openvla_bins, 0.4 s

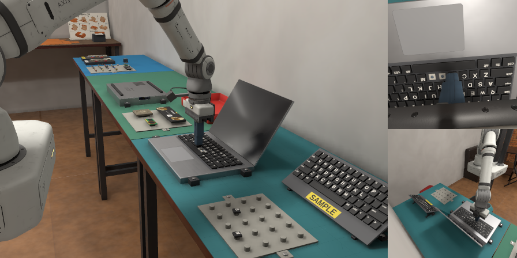R 14 35 1193, -1 95 31, -37 -29 88, 0. Base. Camera 1256, 1 -95 -32

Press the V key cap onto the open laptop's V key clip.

127 136 131 128 128 128 7 128 128 128
